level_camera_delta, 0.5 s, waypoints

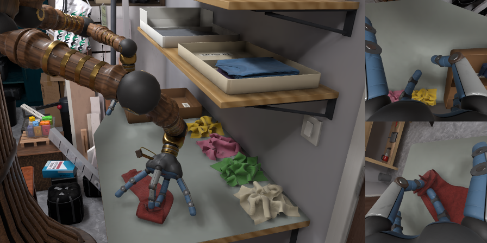R -76 719 920, -24 67 -70, 22 74 63, 16, tips 0 -20 178, 135 0 167, 0 16 178, -134 0 167. L -236 609 1521, 0 100 -1, -84 0 54, 44, tips 0 31 179, 145 0 159, 0 -32 179, -146 0 157. Camera 1552, 1 41 91, 100 -3 0

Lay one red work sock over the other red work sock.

R503493510500500500539t500487501i511500491m501527502r488500491 L500500500500500500500i502500498m500500500r499500500
